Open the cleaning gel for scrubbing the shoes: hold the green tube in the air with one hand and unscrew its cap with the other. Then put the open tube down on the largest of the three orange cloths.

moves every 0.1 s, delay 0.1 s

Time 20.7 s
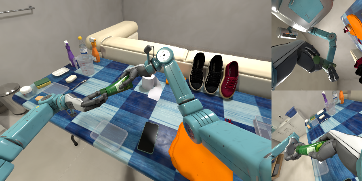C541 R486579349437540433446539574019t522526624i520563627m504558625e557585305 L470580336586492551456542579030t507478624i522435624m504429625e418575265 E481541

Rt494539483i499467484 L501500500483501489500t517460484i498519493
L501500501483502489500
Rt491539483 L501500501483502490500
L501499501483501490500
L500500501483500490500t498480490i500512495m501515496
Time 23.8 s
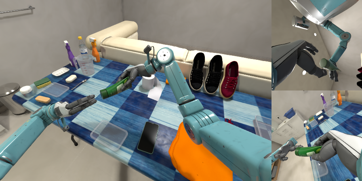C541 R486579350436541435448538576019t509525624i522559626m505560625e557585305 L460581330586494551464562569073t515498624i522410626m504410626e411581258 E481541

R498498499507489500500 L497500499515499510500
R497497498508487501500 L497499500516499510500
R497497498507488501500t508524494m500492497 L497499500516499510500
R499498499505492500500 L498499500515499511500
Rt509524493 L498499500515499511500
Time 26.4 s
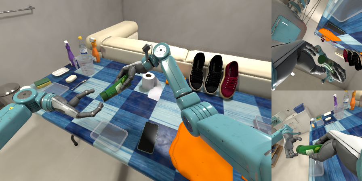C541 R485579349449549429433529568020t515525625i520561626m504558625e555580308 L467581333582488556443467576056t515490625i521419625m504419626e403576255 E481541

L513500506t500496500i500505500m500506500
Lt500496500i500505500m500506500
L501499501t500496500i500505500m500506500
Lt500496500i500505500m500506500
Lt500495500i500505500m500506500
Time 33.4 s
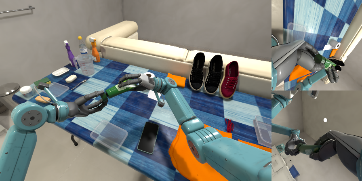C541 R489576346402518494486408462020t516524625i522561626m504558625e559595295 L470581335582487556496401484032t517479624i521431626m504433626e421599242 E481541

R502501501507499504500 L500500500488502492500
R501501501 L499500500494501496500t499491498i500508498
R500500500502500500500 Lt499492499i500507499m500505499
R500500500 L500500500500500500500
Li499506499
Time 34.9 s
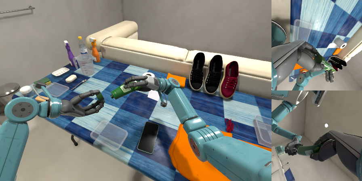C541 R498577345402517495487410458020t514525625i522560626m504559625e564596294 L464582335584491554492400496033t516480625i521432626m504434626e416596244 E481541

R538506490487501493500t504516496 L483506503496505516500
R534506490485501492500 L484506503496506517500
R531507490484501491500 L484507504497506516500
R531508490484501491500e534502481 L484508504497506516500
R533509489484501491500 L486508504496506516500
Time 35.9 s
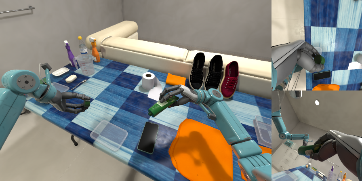C541 R535588332411542483456411512019t514525625i522560626m504559625e597598272 L447594339581548533550414503033t515480624i521432626m504433626e407577258 E481541

R532516486484501490500 L488514506496505516500
R531517487484501490500 L488514506497505516500
R531517487484502491500 L489515506497506517500
R531518487484502491500e523485484 L490515506497506517500
R530519487484501491500e521484487 L490516507497505516500
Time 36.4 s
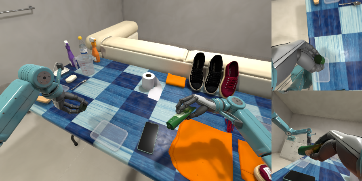C541 R552598325418550471442428539019t514525625i522560626m504559625e611592262 L440603342565573522574433502033t515480624i521432626m504433626e409571264 E481541

R528519488484501491500e518485489 L490517507497505516500
R527520488484501490500 L491517506496505516500
R527520488484501490500t504515496 L492518506496506516500
R525521488484501490500 L493518506497506517500
R523521489484501491500 L493518506497506517500
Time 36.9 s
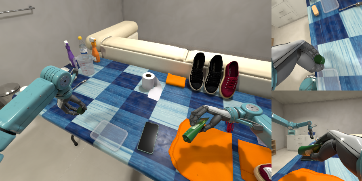C541 R567609317427553457433454558019t515525625i522560626m504559625e619584257 L435613345542590510591458497033t515480624i521432626m504433626e416567269 E481541

R522521490484501491500 L494519506497505516500
R521522490484501490500 L495520505497505516500
R519522491485501490500 L495519504497506516500
R517522492485501490500 L496519505497506516500
R515524493485502491500 L497523505497505516500
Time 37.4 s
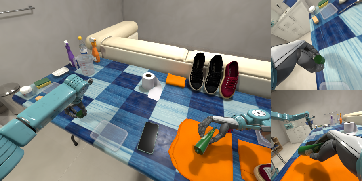C541 R579621312435551444429485569019t515525625i522560626m504559625e622579258 L431624347514599501598486488033t515480624i521432626m504433626e427567273 E481541

R514526494486502492500 L497525504497505514500e529499507
R512528494491500494500 L497527503499503509500e524499505
R509527495 L496525502e522502503
R505520497 L498519501e517503500
R502510499 L500510500e511502500
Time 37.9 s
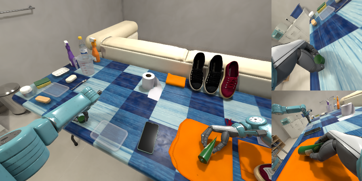C541 R584634309438547438429500571019t515525625i522560626m504559625e619582262 L428637348500600499599500484033t515480624i521432626m504433626e440567276 E481541

R500504500500500500500 L500504500e504501500
Le501500500
hold
hold
hold
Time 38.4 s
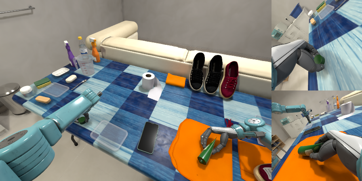C541 R584635309438547438429500571019t515525625i522560626m504559625e619583262 L428638348500600499599500484033t515480624i521432626m504433626e441567276 E481541

R500500500
hold
hold
Rt504514497i498489496 Lt501492499
Rt502506499i499495499m500499500 L500501500t500496499i500502499m500502499
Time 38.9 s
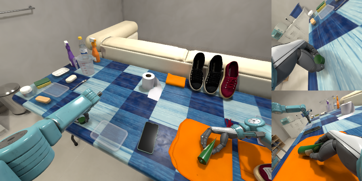C541 R584635309438547438429500571019t515525625i522560626m504559625e619583262 L428638348500600499599500484033t515480624i521432626m504433626e441567276 E481541

Rt499500500i501500500m500501500 Lt499500500i500499500m500499500
Rt499499500i501501500 Lt500501500
Rt499498500i500501500m500502500 Lt500501500i500498500m500498500
Rt500498500i500502500m500503500 Lt500502500i500497500m500497500
Rt500496500i500504500m500504500 Lt500504500i500495500m500495500
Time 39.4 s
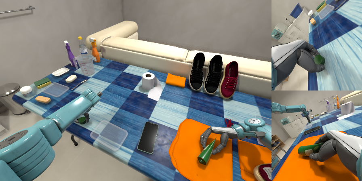C541 R584635309438547438429500571024t515522625i522563627m504561625e619583262 L428638348500600499599500484037t515483624i521430625m504432626e441567276 E481541

Rt500493500i500512499m500512500 Lt500508500i500487500m500485500
Rt500489500i499515499m500516500 Lt500513500i500480499m501481499
Rt500486499i499517499m500518500 Lt500509500i500480499m501479498
Rt500491499m500513499 Lt500504500i500491499m501484498
Rt500496500m500507500 Lt500499500i500501500m500495500
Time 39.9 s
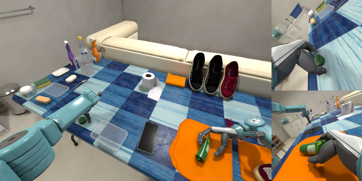C541 R584635309438547438429500571059t515508624i521582626m504581625e619583262 L428638348500600499599500484072t515495624i521408625m504407624e441567276 E481541

Rt500501500 Li500505501m500504501
Lm500507501
Lm500506501
Li500502500
hold
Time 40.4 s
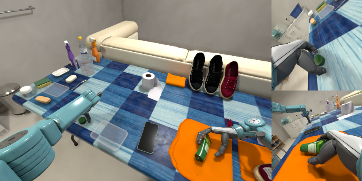C541 R584635309438547438429500571060t515509624i521584625m504584626e619583262 L428638348500600499599500484066t515493624i521413626m504412625e441567276 E481541

R500497500 L500497500
R500492500 L500492500
R500479500 L500479500
R500465500e517479489 L500465500e473486502
R500457500e519474489 L500457500e474480503
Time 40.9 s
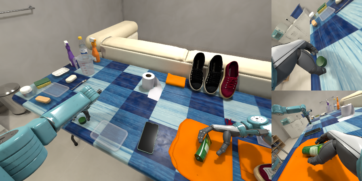C541 R584627309438548438429500571060t515509624i521584625m504584626e623578259 L429629349500600499599500484065t515493624i521414625m504413626e433565276 E481541

R500456499e516475489 L500456500
R500464500e511482491 L500465500
R500476500e506489495 L500476500
R500488500 L500488500
hold
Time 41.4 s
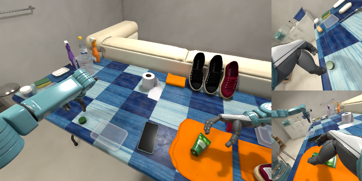C541 R584610309438548438429501571060t515509624i521584625m504584626e628569256 L429613349500600499599500484065t515493624i521414625m504413626e427557277 E481541

hold
hold
L500500500
R500500500
hold
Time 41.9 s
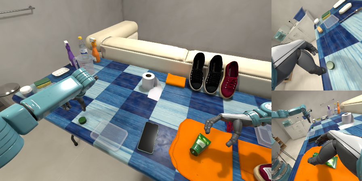C541 R584610309438547438429500571060t515509624i521584625m504584626e628569256 L429613348500600499599500484065t515493624i521414625m504413626e427557277 E481541

hold
hold
hold
hold
hold
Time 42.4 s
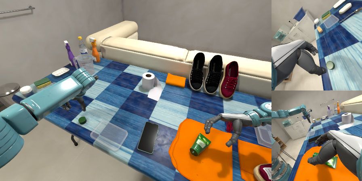C541 R584610309438547438429500571060t515509624i521584625m504584626e628569256 L429613348500600499599500484065t515493624i521414625m504413626e427557277 E481541

hold
hold
hold
hold
hold
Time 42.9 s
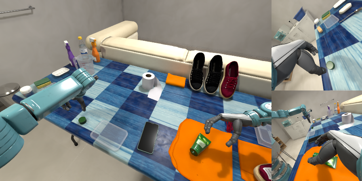C541 R584610309438547438429500571060t515509624i521584625m504584626e628569256 L429613348500600499599500484065t515493624i521414625m504413626e427557277 E481541

hold
hold
hold
hold
hold
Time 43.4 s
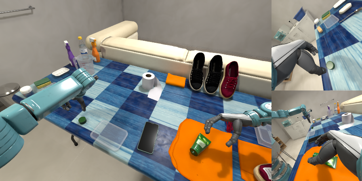C541 R584610309438547438429500571060t515509624i521584625m504584626e628569256 L429613348500600499599500484065t515493624i521414625m504413626e427557277 E481541

done
